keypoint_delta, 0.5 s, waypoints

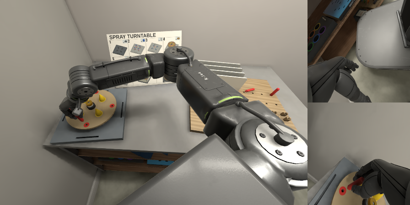R -301 415 258, 0 100 0, -100 0 6, 7, tips 13 29 104, 20 49 105, 5 49 105, -8 36 48, -18 35 44. L -247 944 -164, -14 89 -44, -27 -46 -84, 81, tips 13 10 103, 18 -89 104, 3 -90 105, -11 -90 102, -24 -88 86. Base. Head -32 52. Camera 1376, 0 79 62, 100 0 0

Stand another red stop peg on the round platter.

R499506500492499501507499501t501507498i499495498m500498499r500499501l500500500 L501500500499499501499499501 B500500500
